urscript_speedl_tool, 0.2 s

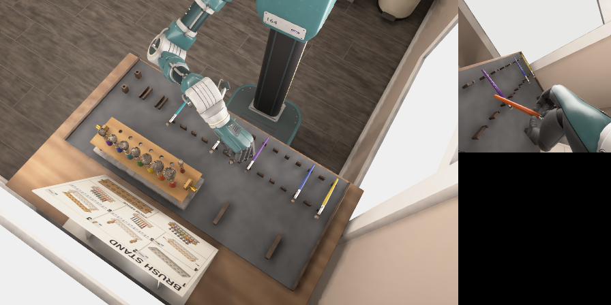R 76 961 376, -2 93 -38, 91 -14 -39, 0, tips 18 34 106, 19 55 108, 7 44 68, -10 41 61, -22 40 55. Base. Camera 1083, 5 92 38, 100 -6 0

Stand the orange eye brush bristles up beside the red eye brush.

speedl(in_tool([-0.068, -0.127, -0.067, -0.09, -0.67, -0.18]), a=5)
rq_move(255)
set_thumb([0.000, 0.000, 0.000])
set_index([0.000, 0.000, 0.000])
set_middle([0.000, 0.000, 0.000])
set_ring([0.000, 0.000, 0.000])
set_little([0.000, 0.000, 0.000])
set_base([0.000, 0.000, 0.00])
